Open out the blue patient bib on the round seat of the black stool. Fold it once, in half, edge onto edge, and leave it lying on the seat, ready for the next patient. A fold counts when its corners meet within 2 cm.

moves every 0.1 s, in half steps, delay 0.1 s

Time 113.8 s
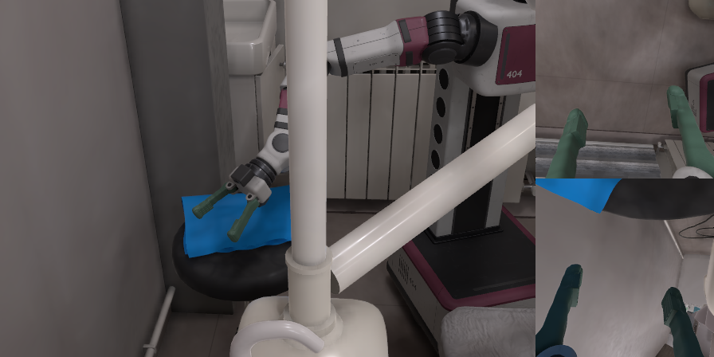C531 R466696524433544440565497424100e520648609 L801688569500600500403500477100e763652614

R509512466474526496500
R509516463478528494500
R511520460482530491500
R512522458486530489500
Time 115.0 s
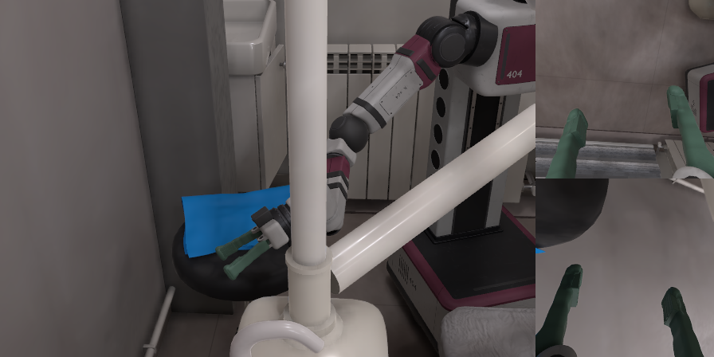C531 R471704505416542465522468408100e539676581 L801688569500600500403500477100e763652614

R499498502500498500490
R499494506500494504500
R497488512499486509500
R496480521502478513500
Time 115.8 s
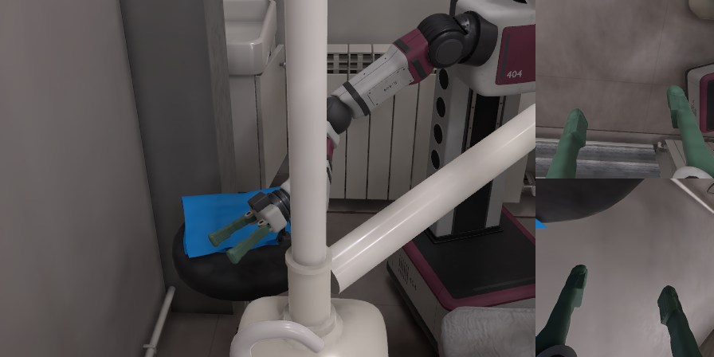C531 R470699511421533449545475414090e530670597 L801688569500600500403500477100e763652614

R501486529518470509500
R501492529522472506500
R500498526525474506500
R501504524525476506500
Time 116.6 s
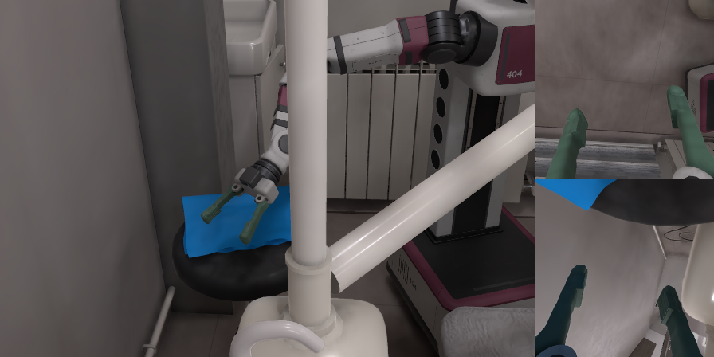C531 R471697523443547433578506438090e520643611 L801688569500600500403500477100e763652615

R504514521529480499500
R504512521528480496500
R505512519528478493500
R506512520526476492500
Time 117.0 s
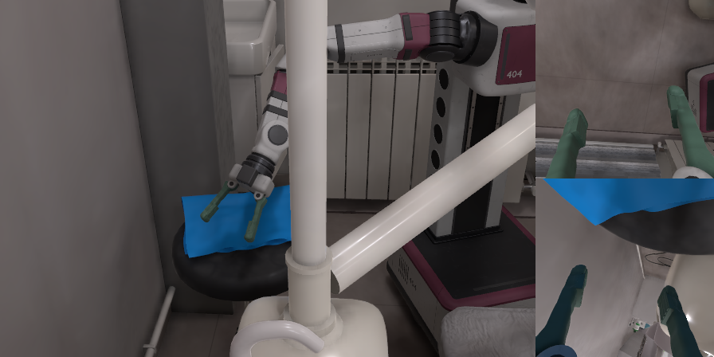C531 R472700528454562437587518454090e519635610 L801688569500600500403500477100e763652614

R510512522524476491500
R509514527523476489500
R513514529522474488500
R516514531519472488500
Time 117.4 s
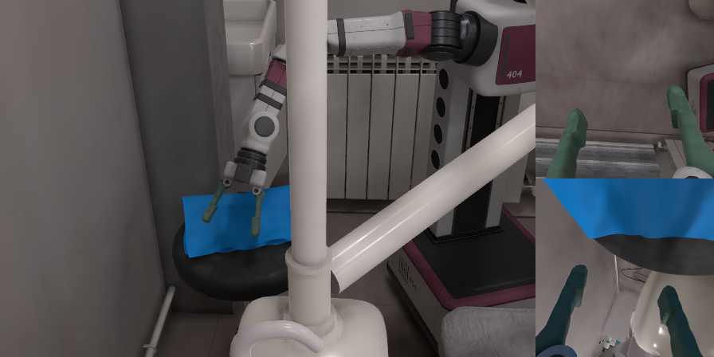C531 R473703533470576443595518474090e519631608 L801688569500600500403500477100e763652614

R516516531516470489500
R516520531516470489500
R516526531518472490500
R517530529524474491500
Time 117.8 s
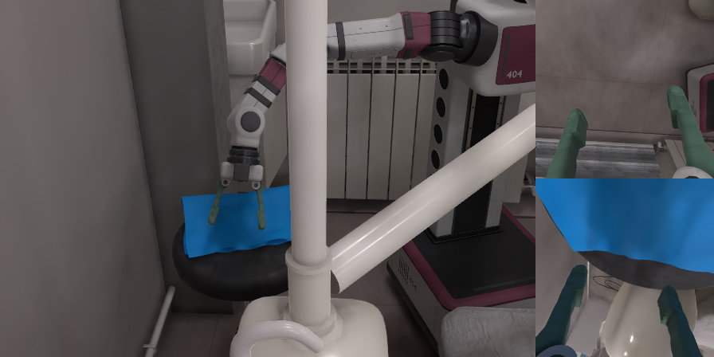C531 R477707540489585449599512499090e519635609 L801688569500600500403500477100e763652614

R518530528529476492500
R518528525530482493500
R516526524530488493500
R509526515519494495500
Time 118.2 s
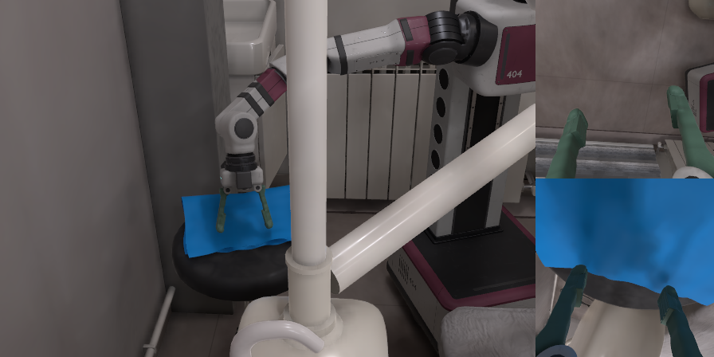C531 R480713546502594466598504518090e520643604 L801688569500600500403500477100e763652614

R504528505508500498500
R502524501
R500516500
R501508498
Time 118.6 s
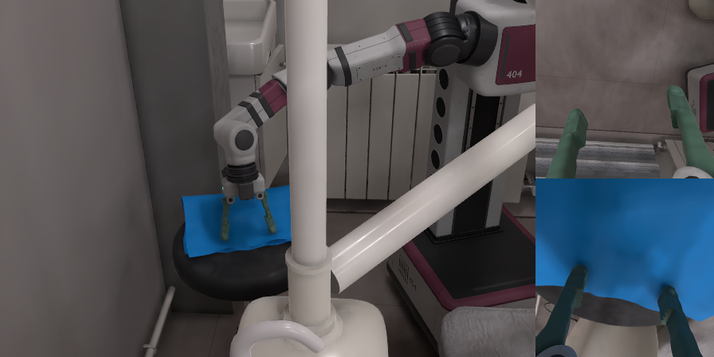C531 R482719548505597475598500520090e521649600 L801688569500600500403500477100e763652615

R503502495
R507502488
R510502480
R514502473
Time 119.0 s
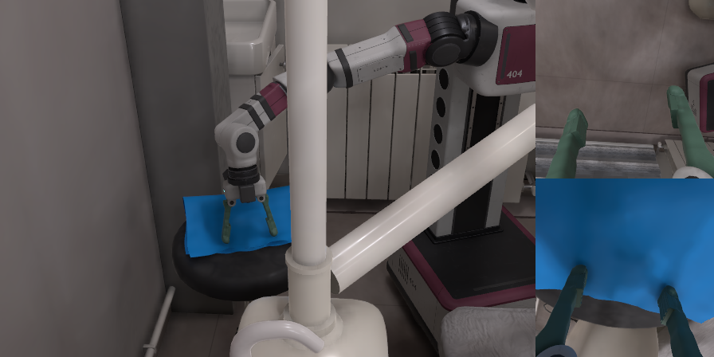C531 R483720547505597475598500520090e521650599 L801689569500600500403500477100e763652614

R518502471
R517502473
R513502475
R511502483
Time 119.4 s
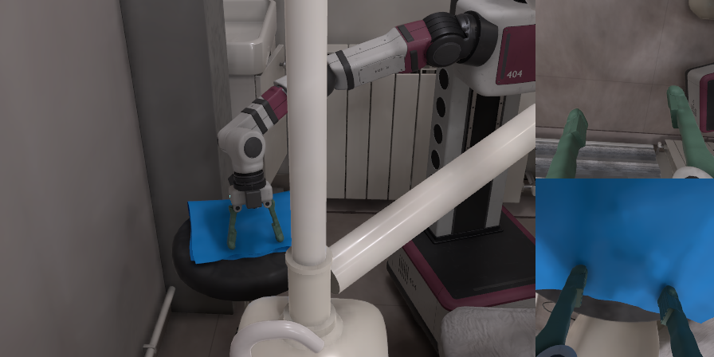C531 R486720541505597475598500520090e522650597 L801689569500600500403500477100e763652614

R506502490
hold
hold
hold
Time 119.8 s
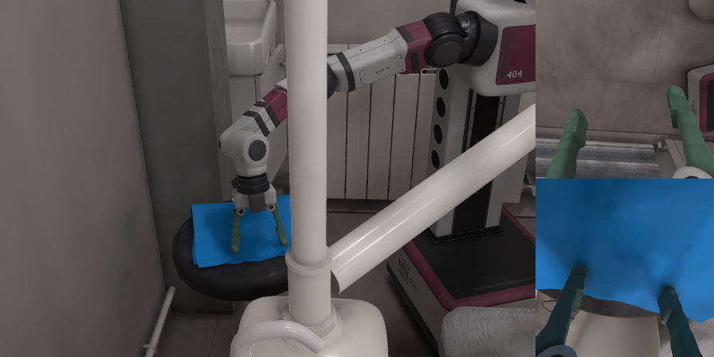C531 R488720538505597475598500520090e522651595 L801688569500600500403500477100e763652614

R500498500
R500492500
R498482499
R497472501499500502490
R485460512502500508460
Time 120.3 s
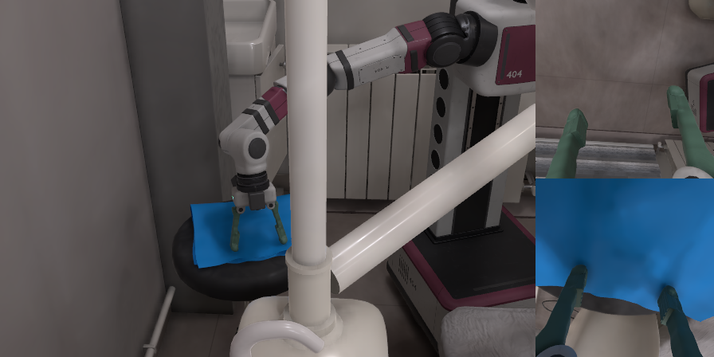C531 R487718538505597475598500520090e522649596 L801688569500600500403500477100e763652614

R473454525505500515460
R462462535506502520460
R450474542507502523460
R442486549508502526460
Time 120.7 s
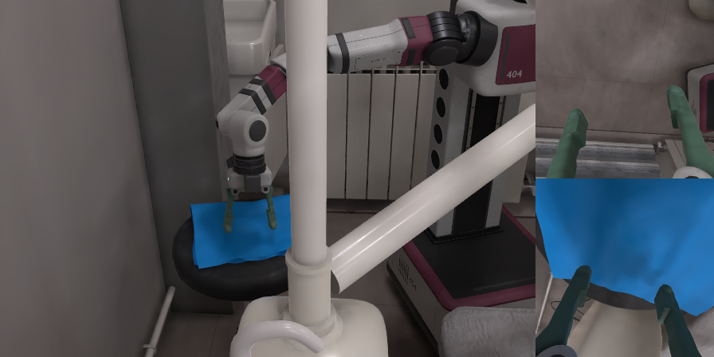C531 R482709543494597478598510519077e520637600 L801688569500600500403500477100e763652614

R437494553508502526460
R436498554508502526460
R436498554508502526460
R436498554508502526460
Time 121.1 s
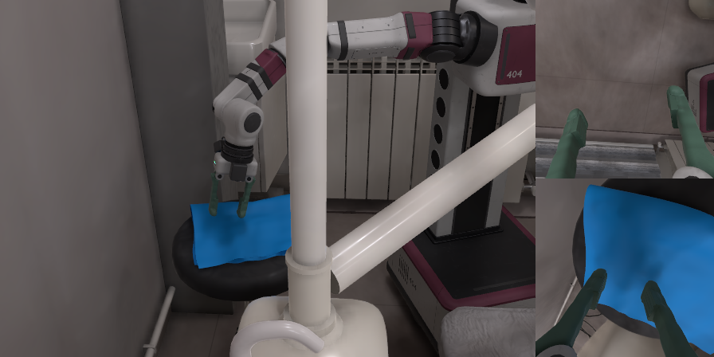C531 R468707555475596484594528519042e519630604 L801688569500600500403500477100e763652614

R440498552509502524467
R452498543506502520500
R465498530505502515500
R481500516502502508500
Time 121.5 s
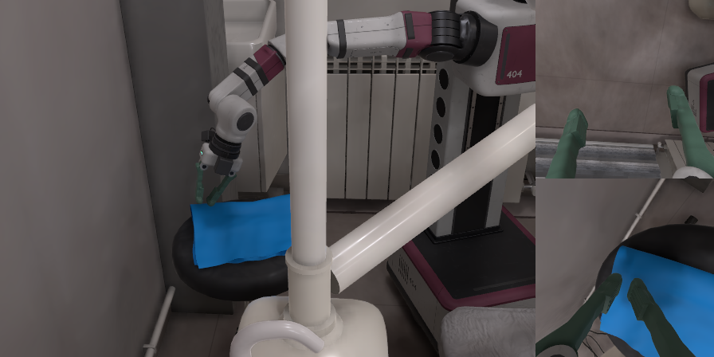C531 R456707566459590489588543520006e519631607 L801688569500600500403500477100e763652614

hold
hold
hold
R498504503
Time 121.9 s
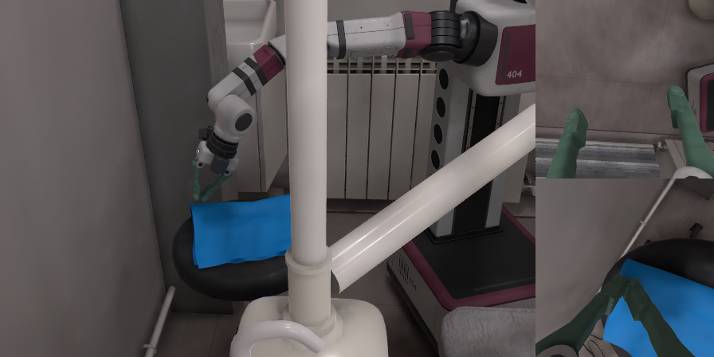C531 R453707568455589490587546519000e519632607 L801688569500600500403500477100e763652614

R493512507
R490518508
R492520509
R494520510
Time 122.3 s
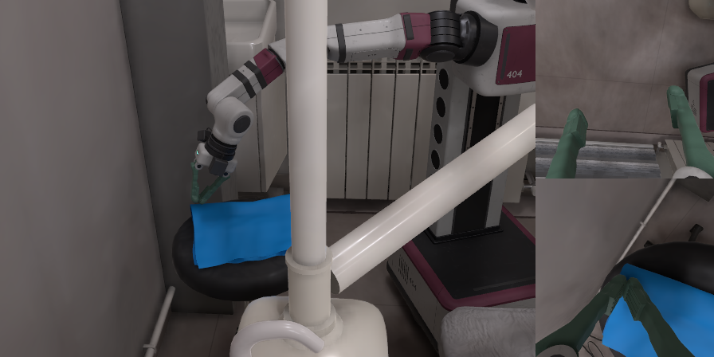C531 R452709569456589490587546519000e519635608 L801688569500600500403500477100e763652614

R498518511
R500516512
R499514513
R496514514
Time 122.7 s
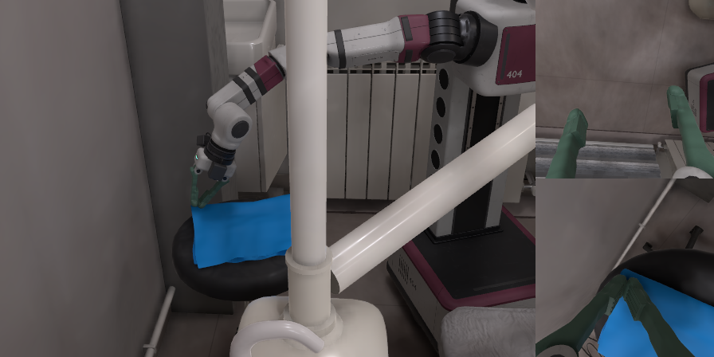C531 R451713571456589490587546519000e519640609 L801688569500600500403500477100e763652614

R497516512
R498514511
R499512509
R499512506
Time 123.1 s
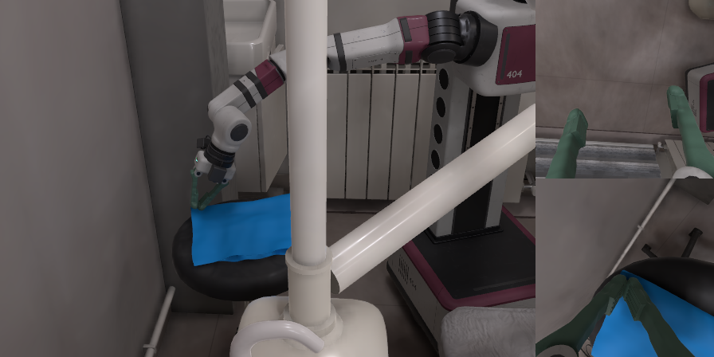C531 R451717574455589490587546519000e520642610 L801688569500600500403500477100e763652614

R499508506
R500504504
hold
hold
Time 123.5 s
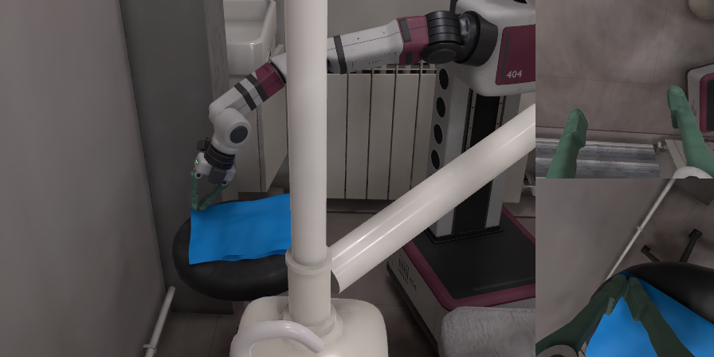C531 R450718575455589490587546519000e520644611 L801688569500600500403500477100e763652614

R500498500
R500496500
R500494500
R500492500
R500490500
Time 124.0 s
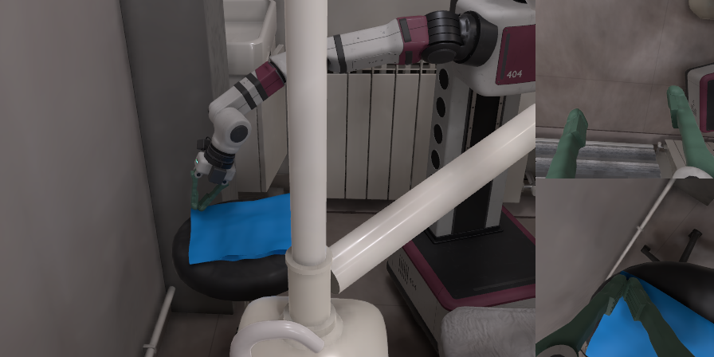C531 R450718575455589490587546519000e520643611 L801688569500600500403500477100e763652614

R498488499
R500488500
R500488500
R500484500
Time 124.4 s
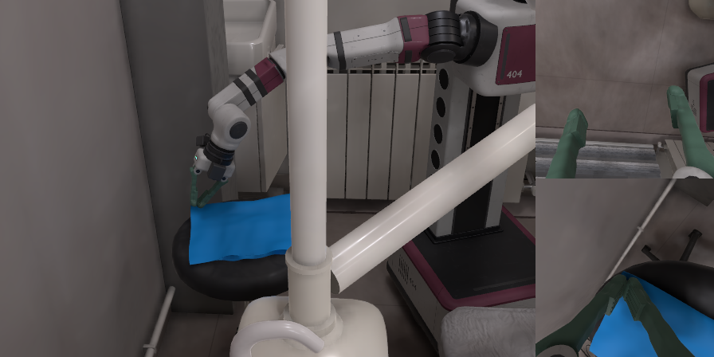C531 R450715575455589490587546519000e519641611 L801688569500600500403500477100e763652614

R500482500
R501480498
R499478497
R499478497
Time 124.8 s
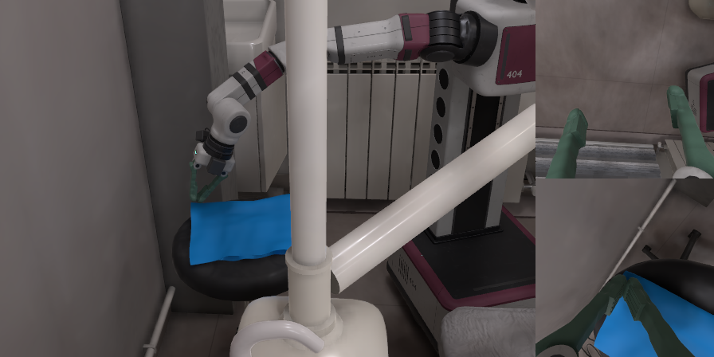C531 R450712575455589490587546519000e519637611 L801688569500600500403500477100e763652614

R501482498
hold
hold
hold
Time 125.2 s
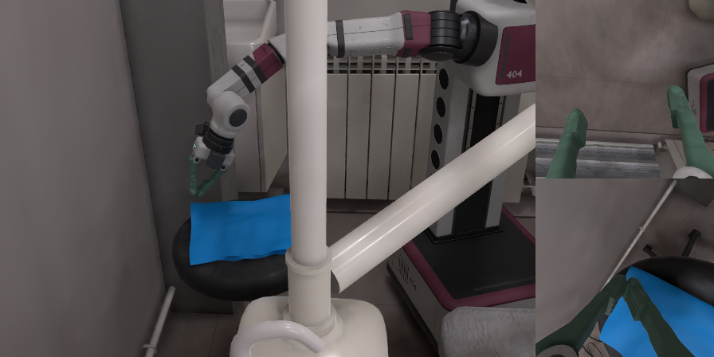C531 R450708575455589490587546519000e519633611 L801688569500600500403500477100e763652614

R511500490499500494540
R525500475497500489540
R537500459494502482540
R549500448492502479540
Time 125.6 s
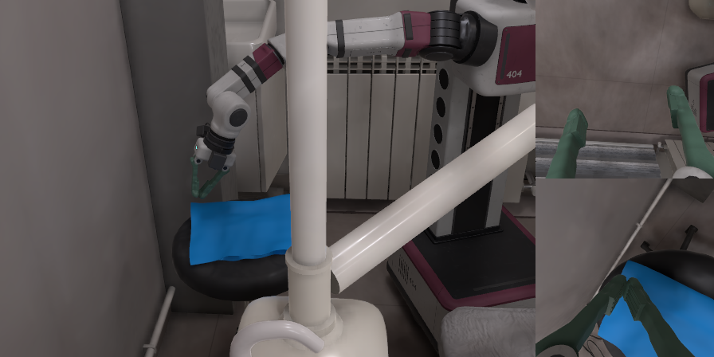C531 R453708572459591489589542519001e519632610 L801688569500600500403500477100e763652614

R554500444493502477540
R552500445491502476540
R552500445491502476540
R553502445491500476540
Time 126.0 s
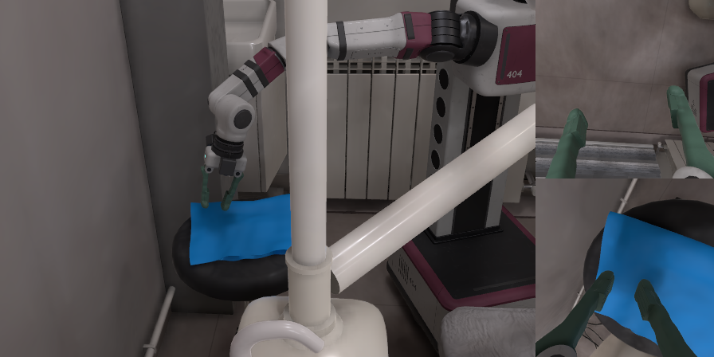C531 R464708560475595484595528515033e519632606 L801688569500600500403500477100e763652614

R553502445491500476540
R551502447491502476539
R548508452494502480500
R543516456494502482500
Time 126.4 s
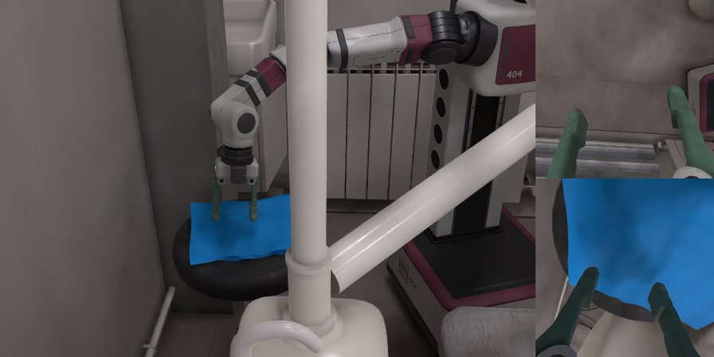C531 R476708548492597478599511513069e519637601 L801688569500600500403500477100e763652614

R534526464494502487500
R525534475496500491500
R513536487
R505534496
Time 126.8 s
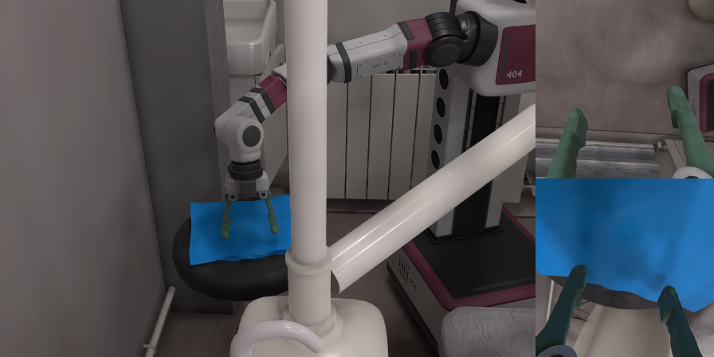C531 R484714540502597475599501512090e521645597 L801688569500600500403500477100e763652614

R500526500
R499518502
R498510503
R495502504
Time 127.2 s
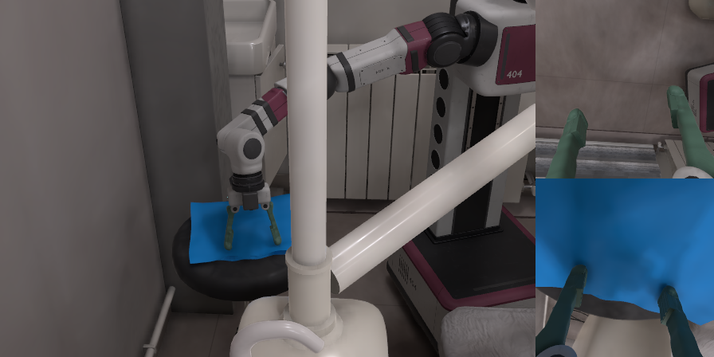C531 R484720540503597475599500512090e522651595 L801688569500600500403500477100e763652614

R492502509500498500500
R488502516500496500500
R485502521500496500500
R485502521500496500500
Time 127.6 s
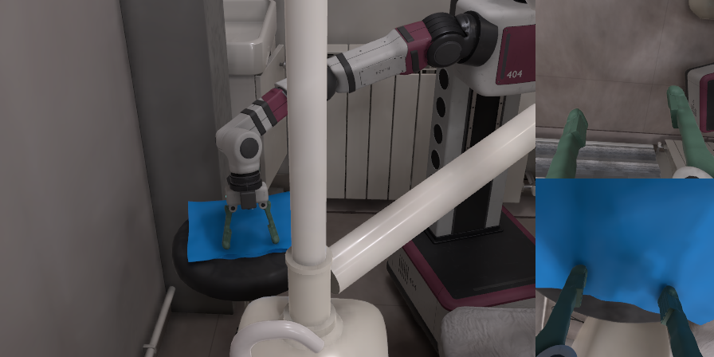C531 R483720542503597475599500513090e522651595 L801689569500600500403500477100e763652614

R488502516
R492502509500498500500
R495498504
R499490502
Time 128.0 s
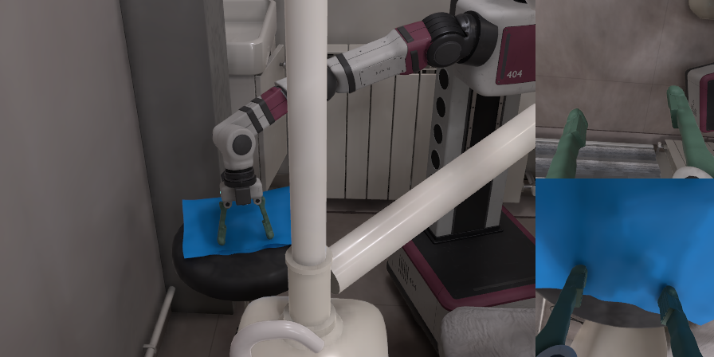C531 R480720545504597475599500516090e522652595 L801688569500600500403500477100e763652614

R500478500
R500470500
R500470496
R501478494
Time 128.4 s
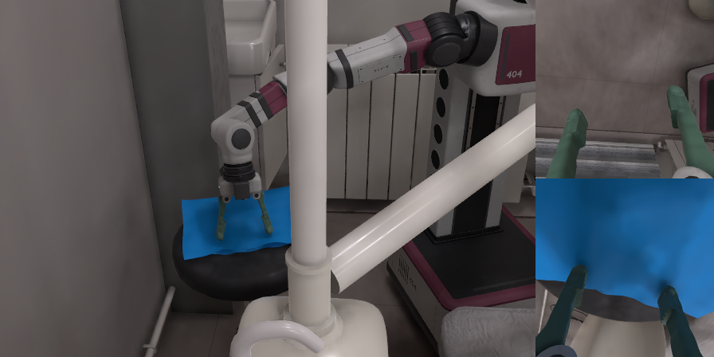C531 R480716546504597475599500516090e521648597 L801688569500600500403500477100e763652614

R501488494
hold
hold
hold
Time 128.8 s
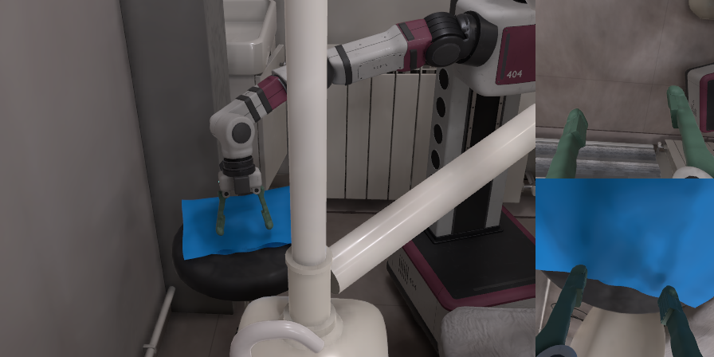C531 R480713544504597475599500516090e521646597 L801688569500600500403500477100e763652614

R497496493492502502510
R492490486483504504500
R489480477477508507500
R486474470470512510500
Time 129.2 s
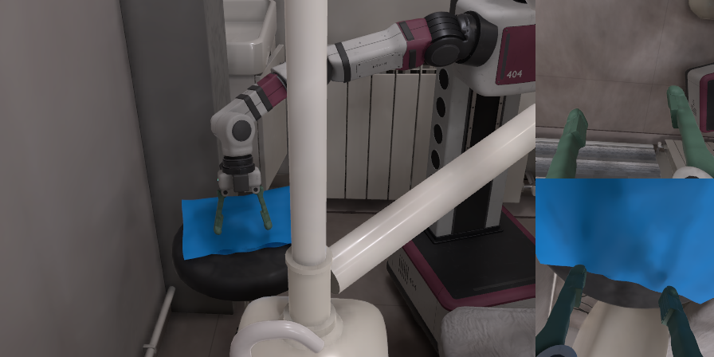C531 R479711542501594467599503513095e520645599 L801688569500600500403500477100e763652614

R483472466469516509500
R483472466469520509500
R483474463470524510500
R483476466473526509500
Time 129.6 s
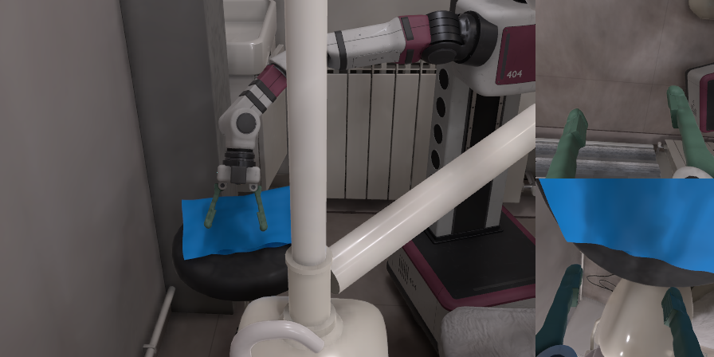C531 R475705535489584447599512498100e519639606 L801688569500600500403500477100e763652614

R483476466475526510500
R484480469477526511500
R486482470478526510500
R486484470476526509500
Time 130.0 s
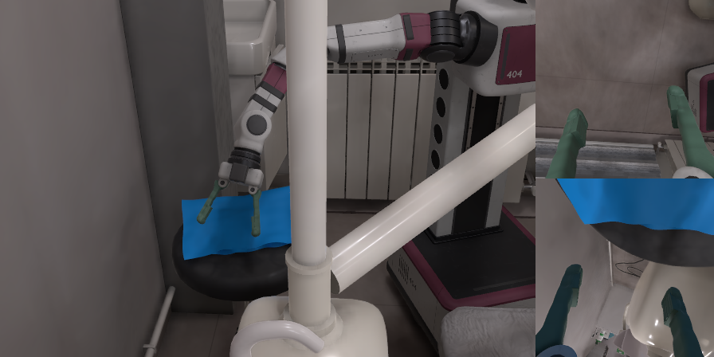C531 R472700528471572437595517476100e519635608 L801688569500600500403500477100e763652614

R487484471473526509500
R490488475473526509500
R491492476475526506500
R493494477476528504500
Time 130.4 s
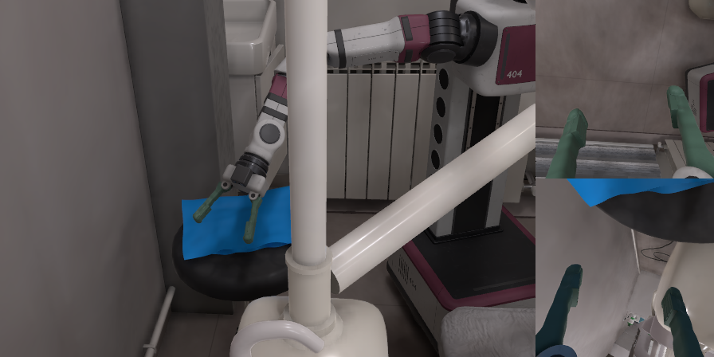C531 R469697522454557432587516454100e519639608 L801688569500600500403500477100e763652614

R495496478475528503500
R495498478475528503500
R493502477477528500500
R493506477478530498500
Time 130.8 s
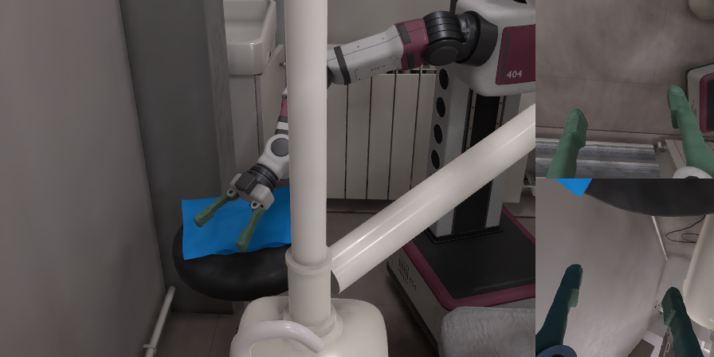C531 R468696517438543434575506434100e521651607 L801688569500600500403500477100e763652614

R495510478482532496500
R496514476485532493500
R496518476488534493500
R496524476491534492500
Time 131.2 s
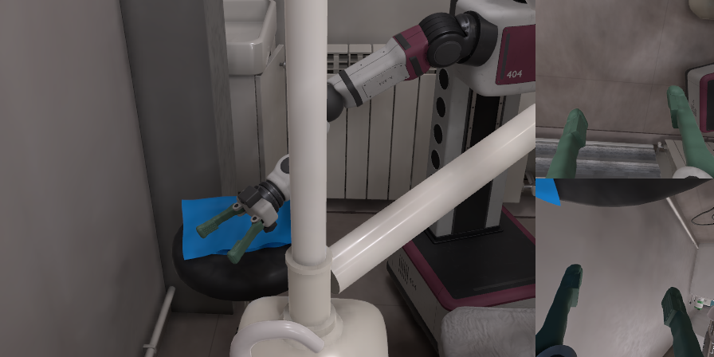C531 R467699511425538446556494418100e527665599 L801688569500600500403500477100e763652614

R496528476492534490500
R495528474494534487500
R498530473495532485500
R502532473498530485500
